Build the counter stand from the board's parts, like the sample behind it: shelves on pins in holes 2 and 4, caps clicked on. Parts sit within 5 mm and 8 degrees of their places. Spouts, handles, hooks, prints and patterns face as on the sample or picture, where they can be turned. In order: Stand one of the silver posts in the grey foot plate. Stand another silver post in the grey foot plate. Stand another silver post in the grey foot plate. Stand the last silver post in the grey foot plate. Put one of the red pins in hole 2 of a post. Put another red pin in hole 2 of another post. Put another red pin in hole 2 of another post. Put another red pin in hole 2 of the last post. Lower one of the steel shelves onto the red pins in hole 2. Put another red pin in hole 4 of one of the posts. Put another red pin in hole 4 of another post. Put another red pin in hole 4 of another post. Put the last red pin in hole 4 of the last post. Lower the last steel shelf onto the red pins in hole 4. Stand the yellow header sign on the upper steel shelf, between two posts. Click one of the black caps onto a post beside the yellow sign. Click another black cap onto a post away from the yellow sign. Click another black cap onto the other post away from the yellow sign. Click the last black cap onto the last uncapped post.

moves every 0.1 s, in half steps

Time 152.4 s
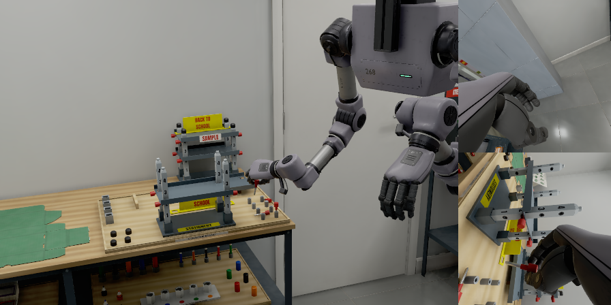C518 R516682722492564576404474512012t515533624i522561625m505560625r488542556l472539551e604624724 L584622515500600500577500563037t515479624i523427625m505427625r487426622l466426609e646628571

R495480504484510529500
R495484504483510531500
R497488503483510531500
R497490503485510531500
R497490503485510531500
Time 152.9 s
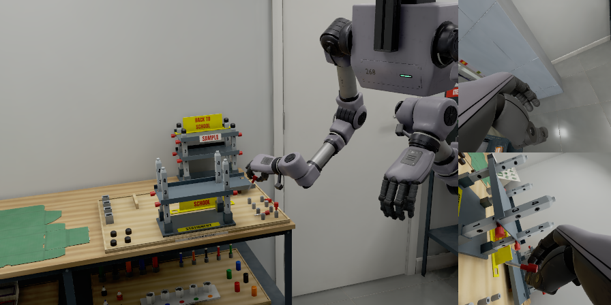C518 R515679722480572567417451527012t515533624i522561625m505560625r488542556l472539551e605622726 L584622515500600500577500563037t515479624i523427625m505427625r487426622l466426609e646628571

R499492503485508531500
R498492501483508531500
R498492501483508531500
R498492501483506531500
R498492501485506531500
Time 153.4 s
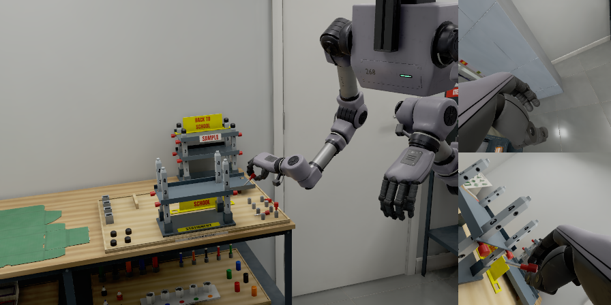C518 R513676722462573557437434541012t515533624i522561625m505560625r488542556l472539551e606621727 L584622515500600500577500563037t515479624i523427625m505427625r487426622l466426609e646628571

R497488499483508531500
R494484496483508531500
R493484494483508531500
R492482492482508530500
R488478488482510530500
